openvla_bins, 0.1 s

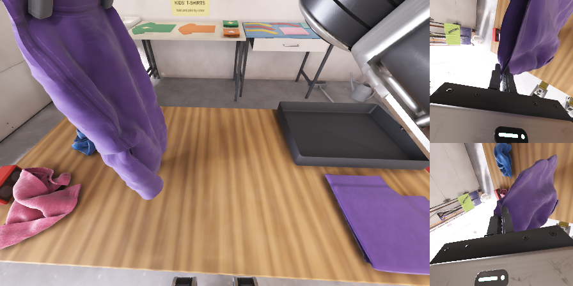R -196 -258 279, -67 48 57, 74 47 48, 5. L -202 -159 175, -67 47 57, 74 47 48, 7. Base. Head 0 48. Camera 519, 0 -67 -74

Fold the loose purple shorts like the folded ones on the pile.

128 128 128 128 128 128 10 128 128 128 128 128 128 12 128 128 128 128 128
